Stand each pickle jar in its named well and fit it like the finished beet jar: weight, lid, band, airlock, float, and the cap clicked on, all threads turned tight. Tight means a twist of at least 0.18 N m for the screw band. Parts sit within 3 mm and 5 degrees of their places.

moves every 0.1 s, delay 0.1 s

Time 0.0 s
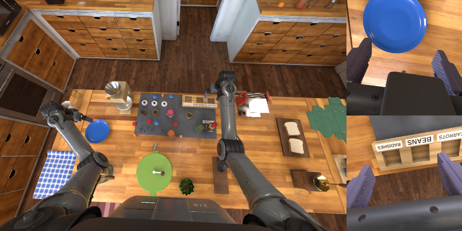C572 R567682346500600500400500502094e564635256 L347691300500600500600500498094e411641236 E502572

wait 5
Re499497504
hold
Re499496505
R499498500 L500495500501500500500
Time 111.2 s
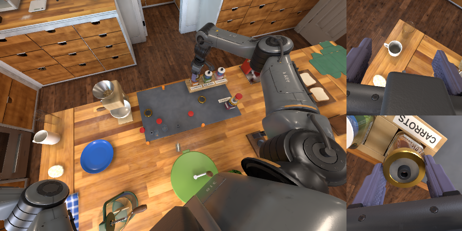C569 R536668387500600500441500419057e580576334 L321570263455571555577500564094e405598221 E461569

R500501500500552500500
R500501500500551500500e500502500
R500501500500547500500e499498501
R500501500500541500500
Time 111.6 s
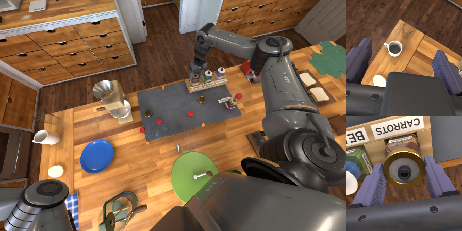C569 R537668387500600500401500484057e580576334 L321570263455571555577500564094e405598221 E461569

R500501500501533500500
R500501500500525500500
R500501500500513500500
R500501500500504500500
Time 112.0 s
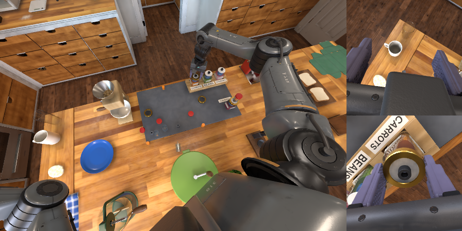C569 R537668387500600500404500529057e580577334 L321570263455571555577500564094e405598221 E461569

hold
hold
R500501500500500500510
hold
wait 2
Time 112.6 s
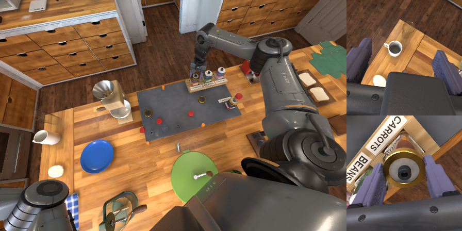C569 R537668387500600500405500531057e580577334 L321570263455571555577500564094e405598221 E461569

hold
hold
R500500500500496500500
R500500500500489500500
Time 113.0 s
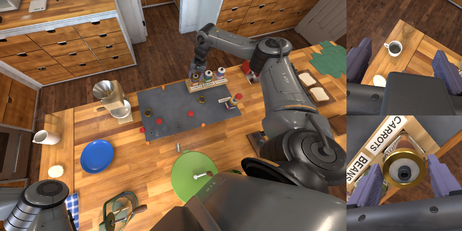C569 R537669387500600500405500530067e580577334 L321570263455571555577500564094e405598221 E461569

R499500500500479500500
R499500500500468500500
R500499500500459500500e499492501
R501499500500454500500
